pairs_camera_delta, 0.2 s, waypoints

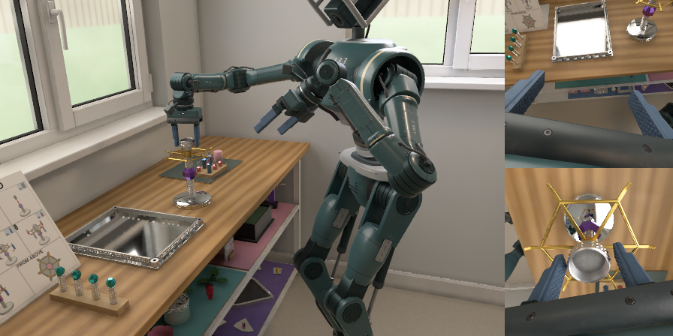R -224 -86 1593, 4 94 33, -98 -4 21, 62. L 49 -102 1204, -67 59 45, 54 -3 84, 110. Base. Camera 660, -3 -94 -33

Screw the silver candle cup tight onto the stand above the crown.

R: position x=+0 y=-1 z=+0 rotation rx=-0.9 ry=-24.5 rz=-8.6 | L: position x=+0 y=+0 z=+0 | base forward=+0 left=+0 turn_left=+0.0
